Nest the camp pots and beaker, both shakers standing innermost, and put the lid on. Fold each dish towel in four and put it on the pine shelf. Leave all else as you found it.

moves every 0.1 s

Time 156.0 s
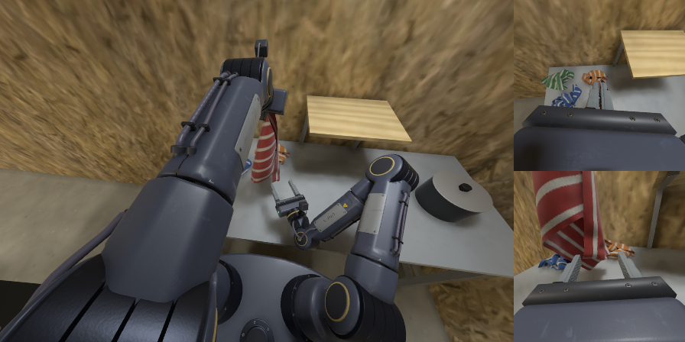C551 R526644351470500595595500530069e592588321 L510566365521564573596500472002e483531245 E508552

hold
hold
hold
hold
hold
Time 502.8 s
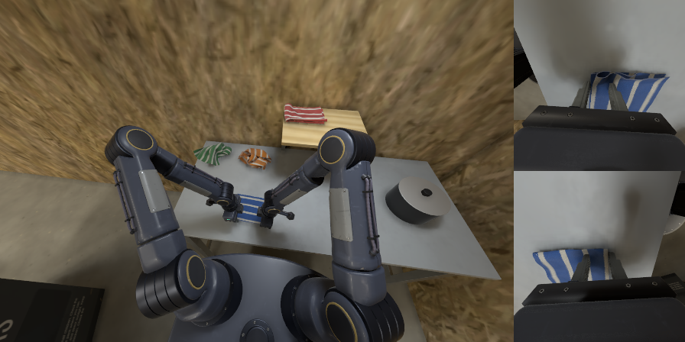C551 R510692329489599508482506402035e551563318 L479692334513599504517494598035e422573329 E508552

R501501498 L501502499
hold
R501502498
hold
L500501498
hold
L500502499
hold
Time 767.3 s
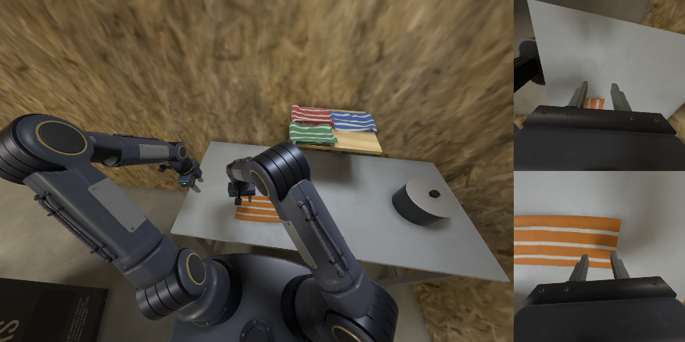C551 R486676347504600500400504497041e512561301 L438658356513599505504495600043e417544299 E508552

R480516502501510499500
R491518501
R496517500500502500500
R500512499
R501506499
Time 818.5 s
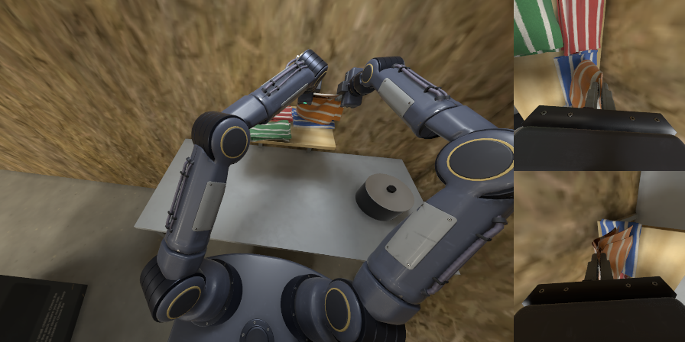C551 R579583411498569573491572431004e586543290 L549583415521568570509428568006e483552316 E508552

R495504499 L495503499
R494504502 L494503503499500500500
R493504504 L493504504
R493504505500500500500 L493503504
R494504504 L493503504499500500500
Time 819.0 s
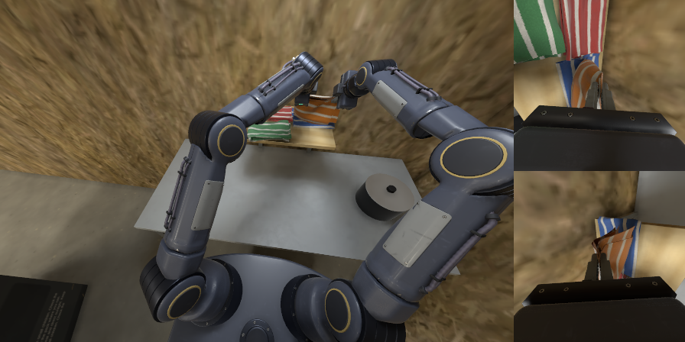C551 R577586413497570572491571430004e585544292 L546586416521569569509429569006e482552317 E508552

R495504504 L494503504
R495503504500500500500 L495503503
R496502503 L496502502
L497501501
R498500499
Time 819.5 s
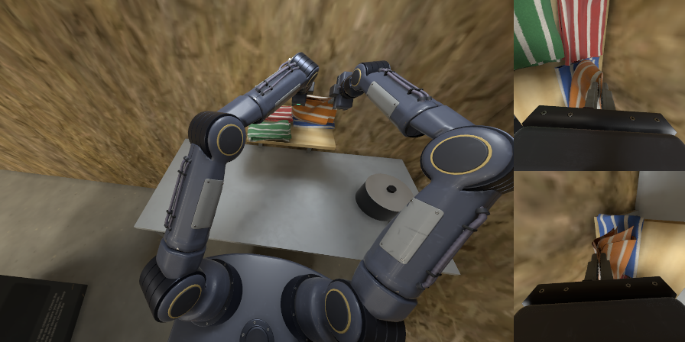C551 R575588415497570571491571430004e584545294 L544587418521570568509429570006e481553318 E508552

hold
L498499499
hold
hold
hold
hold
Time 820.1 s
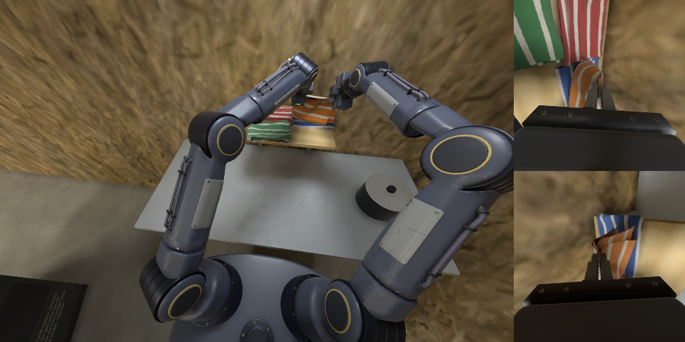C551 R575588415497570571491571430004e584545294 L544587418521570568509429570006e481553318 E508552

hold
hold
hold
hold
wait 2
L499500499
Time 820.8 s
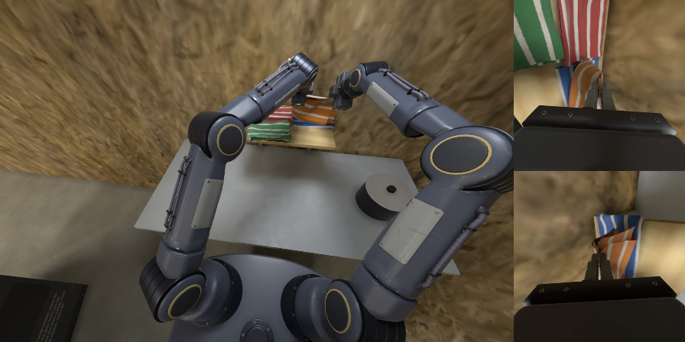C551 R575588415497570571491571430004e584545294 L544587418521570568509429570006e481553318 E508552

R499500499 L499501499
R499502499 L499502499
R499504499499500500500 L498503499
R499504498 L498504498
R499503497 L498504497
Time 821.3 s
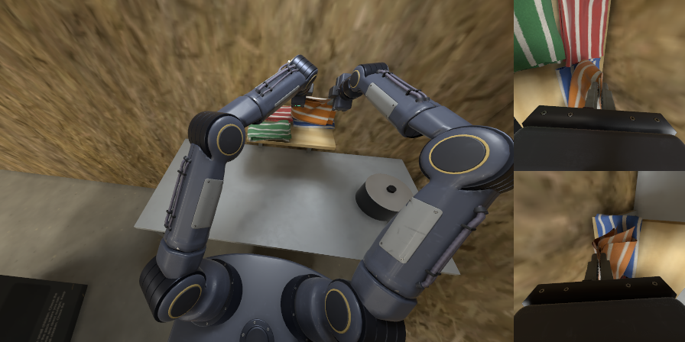C551 R575590415497571571491570429004e584545294 L544589418521570568509429570006e481553318 E508552

R499502495500500500500 L498502495499500500500
R499501493499500500500 L498501493
R498501492 L498500492
R498501492499500500500 L498501492499500500500
R498500493499500500500 L498500493
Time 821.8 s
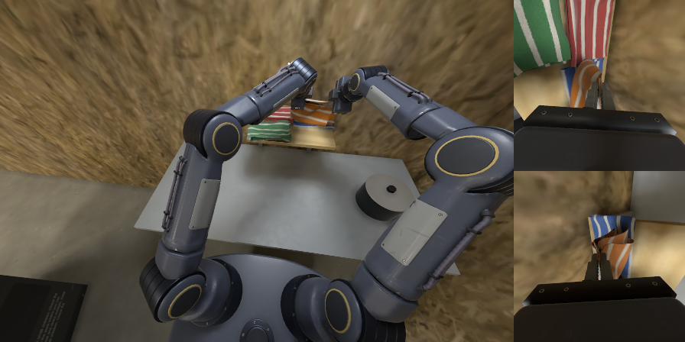C551 R575591412497572570491569428004e584544293 L544590416521571567509430571006e480551317 E508552

R498500493 L498501493498500500500
R498500493499500500500 L498500493
R499500492499500500500 L498500492
R498500492499500500500 L498500492499500500500
R498500493499500500500 L498501492
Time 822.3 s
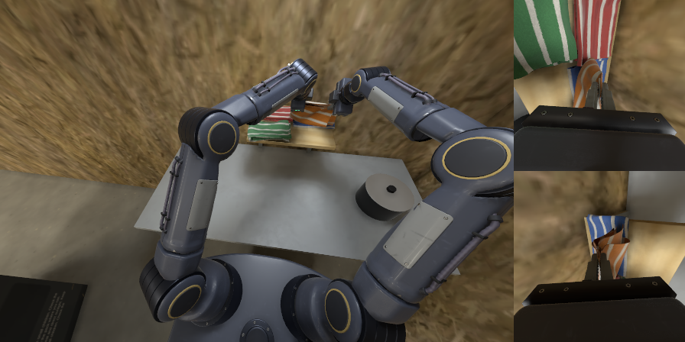C551 R574591409497573568491568427004e585543290 L543591413521572566509432572006e478549316 E508552

R498500493499500500500 L498501493499500500500
R498501493499500500500 L498501493499500500500
R499501493499500500500 L498500493
R499501493499500500500 L499501492498500500500
R499501493499500500500 L499502493
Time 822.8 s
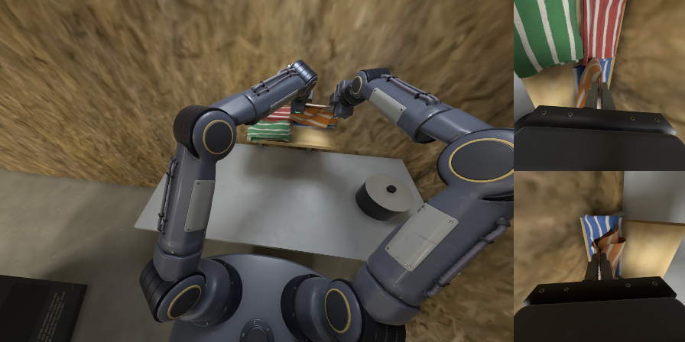C551 R574592406496574567491566426004e585541288 L543592410520574564509433574006e477548314 E508552

R498502493499500500500 L499502493
R498502493498500500500 L498502493499500500500
R498502493 L498502493498500500500
R498502494499500500500 L498502494
R499503494499500500500 L498502493498501500500
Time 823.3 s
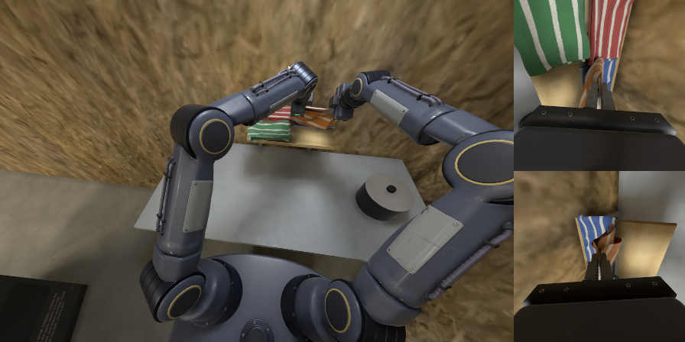C551 R574594403496576565490564424004e585541287 L543593407520576562509435576006e476546313 E508552

R499502493498500500500 L499502493
R499502493 L499502493499500500500
R498502494499500500500 L499503494499500500500
R498503494499500500500 L498503493498500501500
R498503494498500501500 L498503494
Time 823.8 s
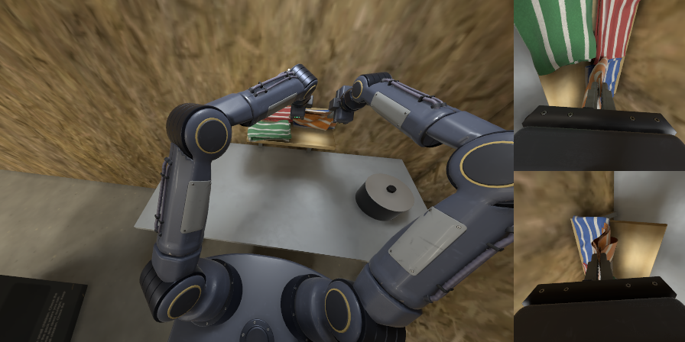C551 R573596400496578563490562422004e585540286 L543595404520577560510438577006e475546313 E508552

R499503494 L499503494499500500500
R499503494499500500500 L499504495
R498503494 L498504494499500500500
R498504495499500500500 L498504494
R499504495 L498504495499500500500
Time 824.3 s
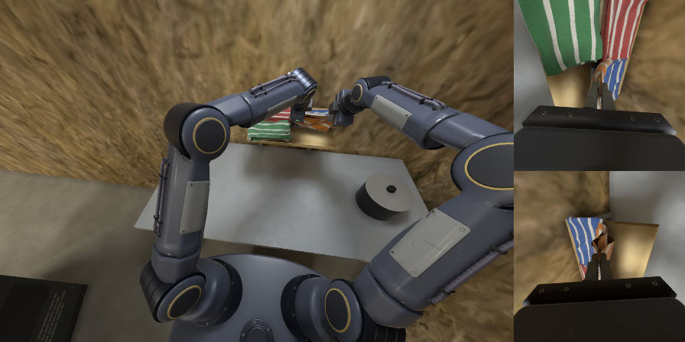C551 R573598398496579561490561421004e586540284 L542597402520579559510439578006e475545312 E508552

R499504495499500500500 L499504496499500500500
R499503495 L499504496
R498504496499500500500 L499504495499500500500
R499504496 L498504495
R499504495499500500500 L498505495499500500500
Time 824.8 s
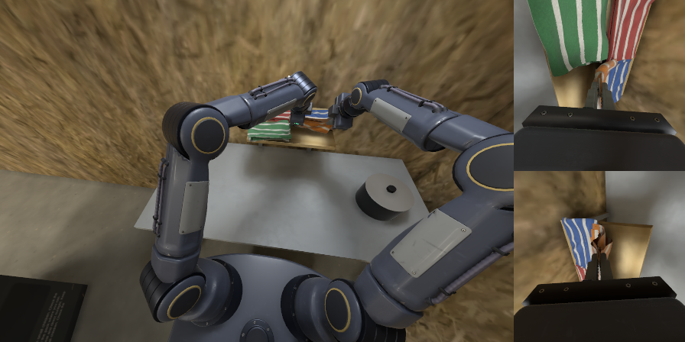C551 R573600396495580560490559420004e586539284 L542600400520580557510440579006e474544311 E508552

R499504495 L499505496
R499504496499500500500 L499504496499500500500
R499503497 L499503496
R499501497 L499502497
hold
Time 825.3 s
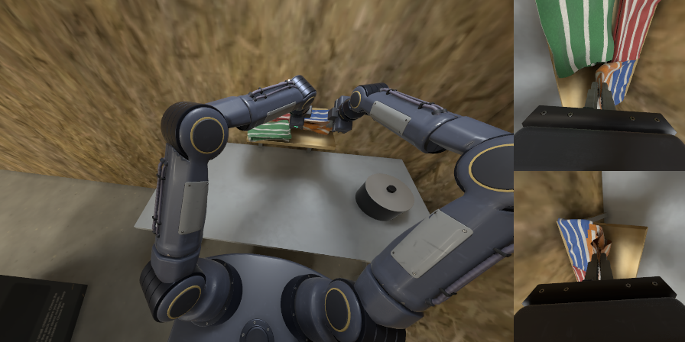C551 R573602394495581559490558419004e586539283 L542602398520580556510441580006e474544311 E508552

hold
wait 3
R499500499
R498501498 L498500498
R498502497 L498502497
R498502496 L498503496
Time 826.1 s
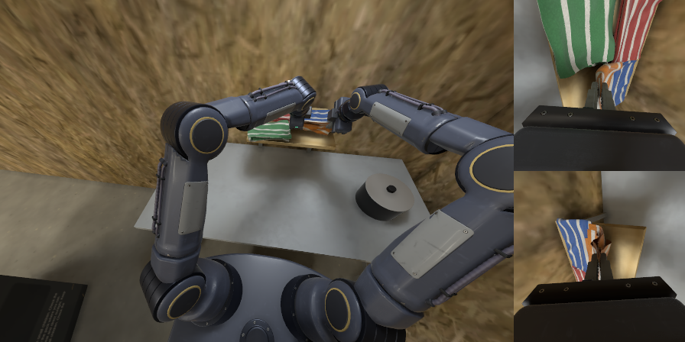C551 R573603394495581559490558419004e586539283 L542602398520580556510441580006e474544311 E508552

R499504496 L499504496499500500500
R499505496499500500500 L499504495
R499504496 L499505495
R498504495 L498504495
R499504495 L498503496e498502503
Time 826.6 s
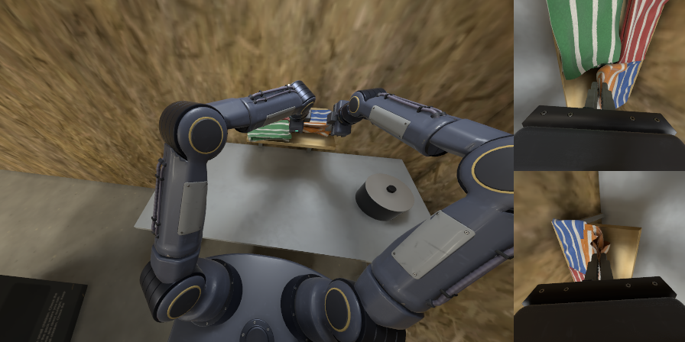C551 R573605392495581558490558419004e586539283 L542605396520581555511442581006e474543311 E508552

R499505495 L498504496499500500500e498502503
R499504496 L498505496e499501502
R499504496 L499505496e501500501
R499504496 L499504496e501501501
R499505497 L499505497e501501501
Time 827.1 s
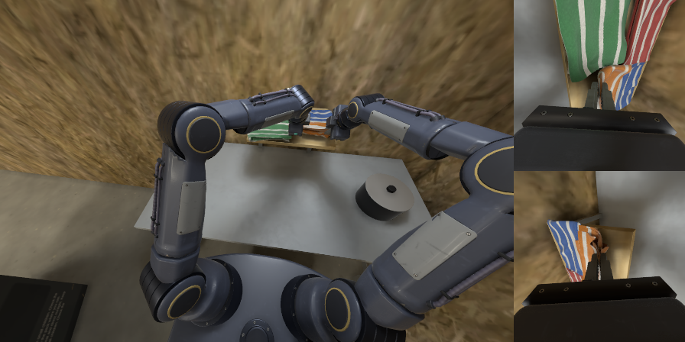C551 R572608391495581558490558419004e586539282 L542608395520581555511443581006e473544311 E508552

R499505497 L499505497e501501501
R499505497 L499505497e501501501
R499504497 L499505497e501501501
R499504498 L499505497e501501501
R499505498 L499505497e501501501
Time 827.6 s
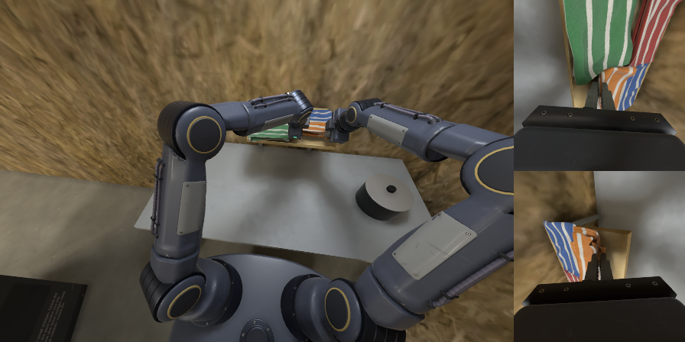C551 R572611390495581558490558419004e587539282 L542611394520581555511443581006e473543311 E508552

R499505497 L499505497e501501501
R499504497 L499504498e501501501
R499502498 L499503498e501501502
R499501499
hold
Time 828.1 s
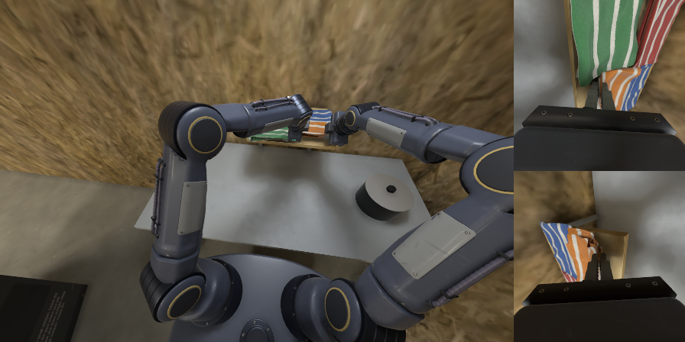C551 R572613389495581558490558419004e587539282 L542613393520581555511443581006e474544311 E508552

hold
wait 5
R499499498 L500499499
R499499497 L500499498
R499500495 L500499497
R500500494499500500500 L500500496
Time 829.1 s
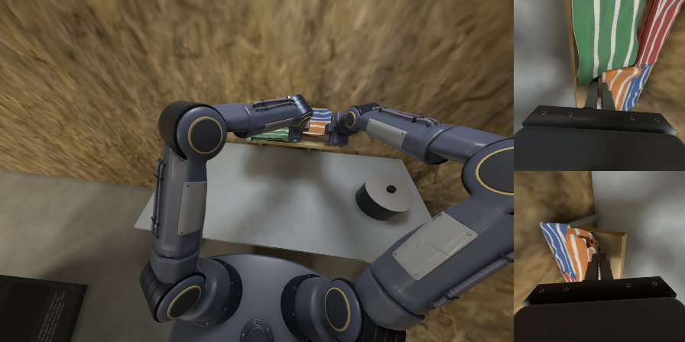C551 R572613388495581558490558419004e587538282 L542613393520581555511443581006e474544311 E508552

R500500493 L500500495
R500499494500500500510 L500500495500499500503
R500499495500500500505 L500499496
R500498496500501500511 L500498496500500500508
R500498496 L500498496
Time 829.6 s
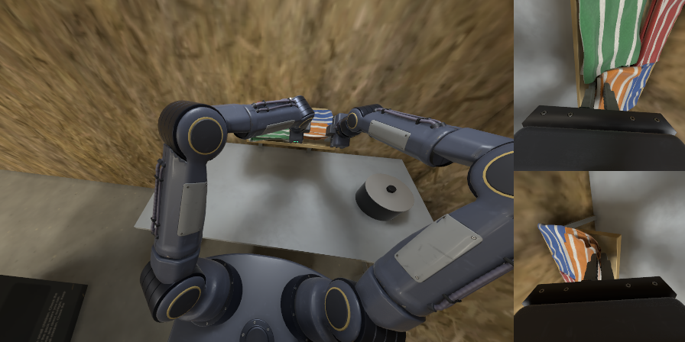C551 R573613386496581558489557419009e587538280 L543613391519581555510443581014e474543310 E508552

R499498496500500500512 L500498495500500500503
R500498493 L500498493
R500497491500500500508 L500497491
R500497489 L500497489
R500497488 L500497488500500500505
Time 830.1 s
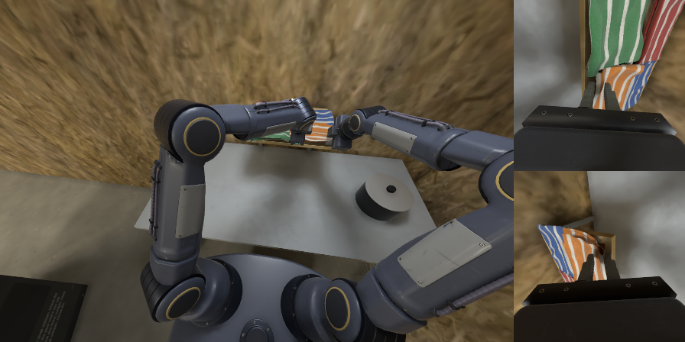C551 R573613383495582558489557419020e587537277 L543612387519581555510443581022e474541308 E508552

R500497487 L500497488
R500495487500500500505 L501495487
R499491485 L500492485
R499488484500500500503 L499488484500500500505
R498486483 L498486483
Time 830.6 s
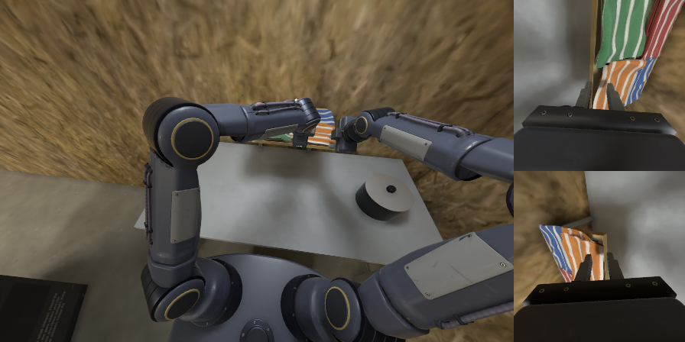C551 R574609376495581558489557419028e587534270 L544609381519581555510443581027e472538304 E508552

R498486484 L498486484
R498488488 L498488488
R499493493 L498493492
R499497496 L499497496
hold
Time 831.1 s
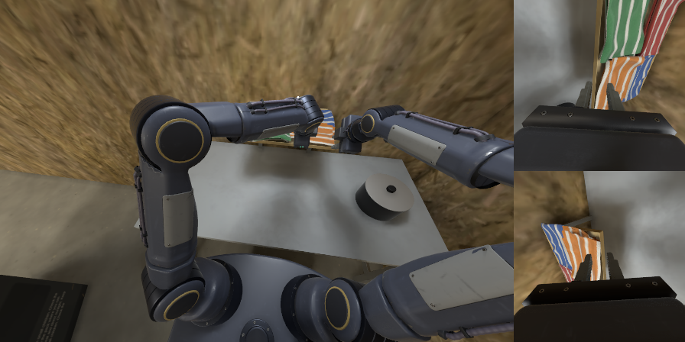C551 R573605372495582558489557419028e587532264 L543605377519582555510443581027e470536300 E508552

hold
hold
R499498497500500500503 L496498497500500500503
R499497493500500500508 L493497493500500500508
R500494487 L487495487
R500492481499499500508 L482493482499500500516
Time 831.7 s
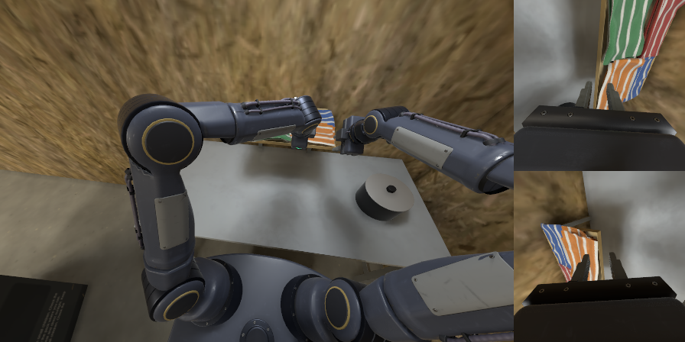C551 R574604369495582558489557418036e586532261 L541604374519582555510443582027e468534298 E508552

R500490477 L477490479
R499490475498500500507 L475490477499501500509
R500491476498500500500 L474491477498501500500
R501492476498500500507 L472493479498500500507
R502495478498500500500 L469496482498500500500
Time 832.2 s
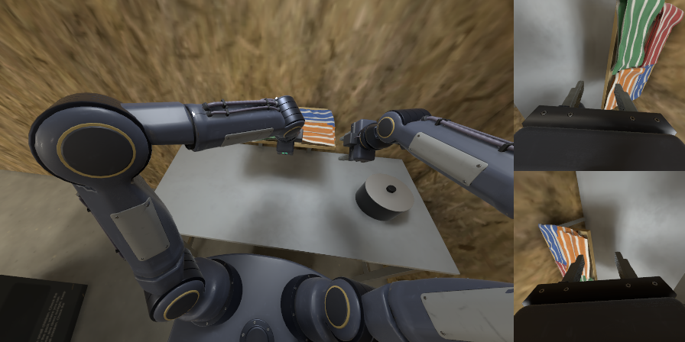C551 R575599356495583555489555417057e585530250 L527600362520583552511445583057e455530290 E508552

R502498480497500500507 L467499485497500501507
R502501483497500501500 L464501488497500501500
R503502484497500501507 L462502489497500501507
R503502483 L461502489497500500500
R503501483497500500507 L462501488497500500507
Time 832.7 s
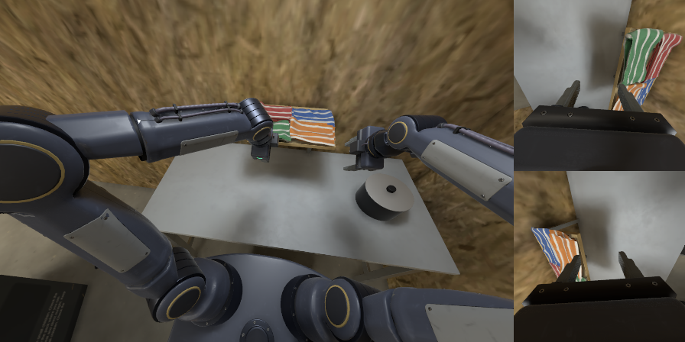C551 R576600348494585552489551415078e584530243 L509600357519585548511449585077e441528281 E508552

R503502483497500500500 L462502489497499501500
R503502483497500500507 L462502489497499501507
R504502483497500500500 L462502489497500501500
R503502483497500501507 L463502489497500500507
R504502483497500501500 L461503489497500501500
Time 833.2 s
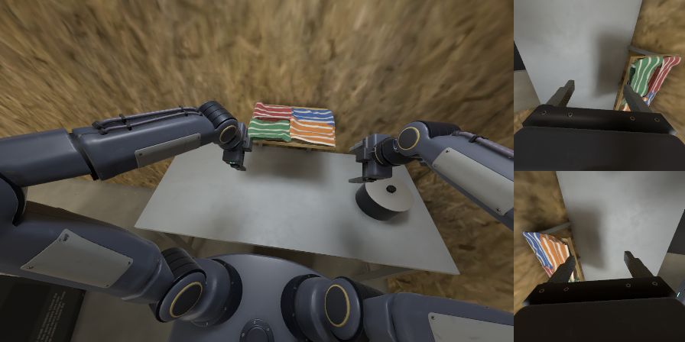C551 R578602340493588547488546412092e582530237 L490602351519588544511454588092e430529270 E508552

R503502483498500500506 L463502489498500501506
R503501484498500500500 L465501489498500501500
R503501485498500500500 L468502490497500500500
R502501489498500500500 L476502492
R501501493 L485501495
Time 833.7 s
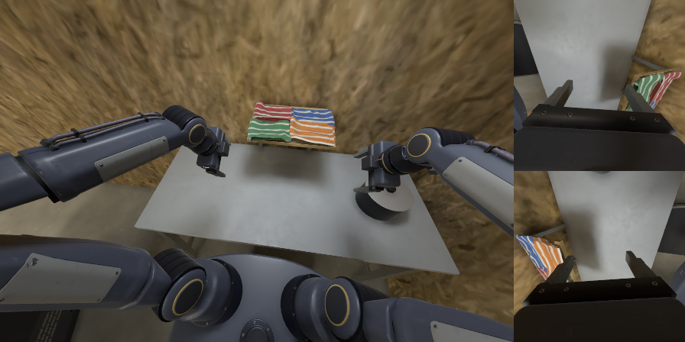C551 R580602334493590544488543410098e581530232 L475603347518589541512457589098e424531260 E508552

L493500498
R501500498 L497499499
hold
hold
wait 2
L500500500
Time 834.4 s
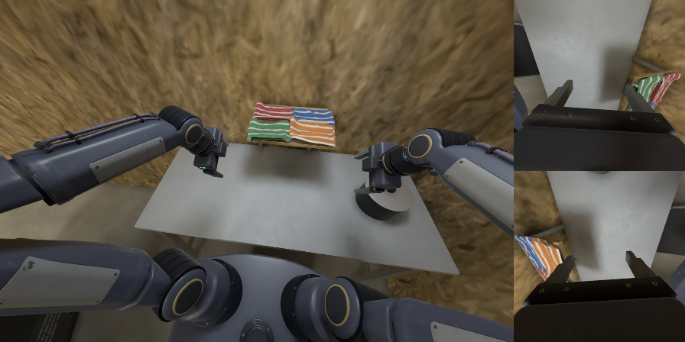C551 R580603333493590543489543410098e580530232 L473603347518590541512457590098e423531258 E508552

R500499499
L500500500
hold
hold
hold
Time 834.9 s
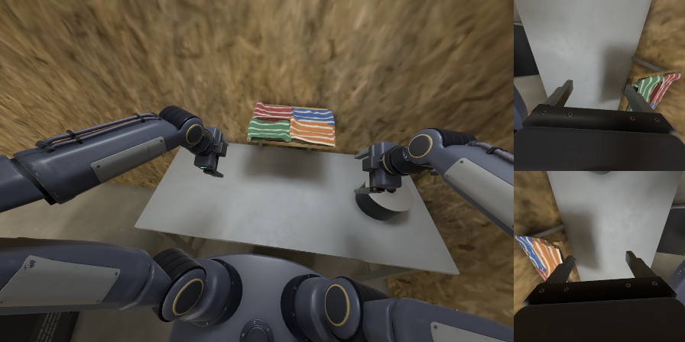C551 R580603333493590543489543410098e580530232 L474603347518590541512457590098e423531258 E508552

hold
hold
hold
hold
hold
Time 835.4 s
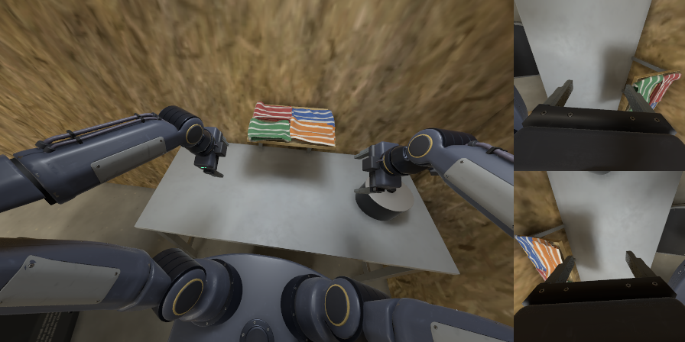C551 R580603333493590543489543410098e580530232 L474603347518590541512457590098e423531258 E508552

done
